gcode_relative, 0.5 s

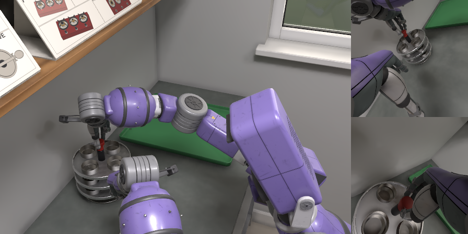R 623 -370 206, 0 0 -100, 0 -100 0, 28, tips 16 25 124, 24 68 126, 6 68 125, -10 43 56. L 507 -83 226, 0 0 -100, -51 86 0, 65, tips 15 8 124, 15 -100 126, 6 -44 74, -10 -40 66. Base. Camera 411 592 952, -3 -82 -57, -100 4 0

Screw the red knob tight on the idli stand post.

T1 G91 G1 X0.4 Y0.0 Z-1.0 A0.1 B-0.1 C39.3 S35.7
T1 M100 (thumb) -0.2 -3.6 0.4
T1 M100 (index) 0.0 3.5 0.1
T1 M100 (middle) 0.0 3.2 0.1
T2 G91 G1 X0.0 Y0.0 Z0.0 A0.0 B0.0 C0.0 S65.2
